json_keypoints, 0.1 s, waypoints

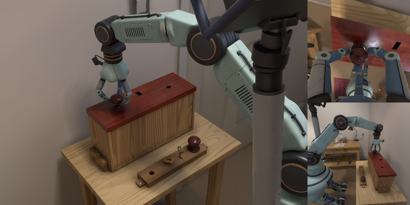R 567 158 976, 0 0 -100, -31 -95 0, 49, tips 0 -33 146, 28 17 146, -27 17 146. Base. Camera -321 671 1673, 65 -49 -58, -61 -79 -1
{"arm": {"points": [566.9, 158.2, 1096.1, 577.5, 190.8, 976.0, 556.3, 125.2, 976.1], "thumb": [0.0, -33.0, 145.6], "index": [27.7, 16.6, 146.0], "middle": [-27.3, 16.8, 145.9]}, "base": [0.0, 0.0, 0.000]}

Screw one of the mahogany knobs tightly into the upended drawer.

{"arm": {"points": [566.2, 158.0, 1095.9, 560.2, 193.9, 975.8, 572.4, 121.5, 976.0], "thumb": [0.0, -35.0, 145.6], "index": [30.1, 17.3, 146.3], "middle": [-30.3, 17.8, 145.9]}, "base": [-0.4, -0.3, 0.000]}
